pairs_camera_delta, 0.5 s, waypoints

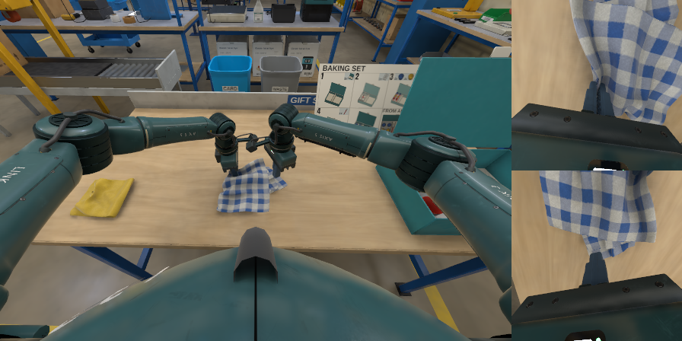R 69 9 631, -1 66 75, -41 -69 60, 0. L -74 6 690, 10 61 78, 7 78 -62, 4. Base. Head 0 49. Camera 547, 0 -66 -75

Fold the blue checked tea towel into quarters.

R: position x=-1 y=+17 z=+16 rotation rx=+0.0 ry=-0.9 rz=-1.0 grip=+1 | L: grip=-4 | base forward=+0 left=+0 turn_left=+0.0 | head pan=+0.2 tilt=+0.0
